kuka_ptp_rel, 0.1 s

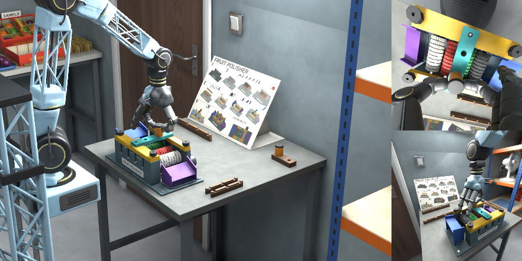R joints 20 3 21 129 -1 48 -102, 502 2 152, 0 1 -100, -22 98 1, 27, tips 0 -28 158, 30 98 175, 0 22 160, -30 95 176. Torso joints 387. Base. Camera -761 -1801 1104, 57 72 -40, 78 -62 0

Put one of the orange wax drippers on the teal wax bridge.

GRIP(30.7)
SET_thumb({thumb_x 0.0, thumb_y -1.2, thumb_z 0.3})
SET_middle({middle_x 0.0, middle_y 1.7, middle_z 0.4})
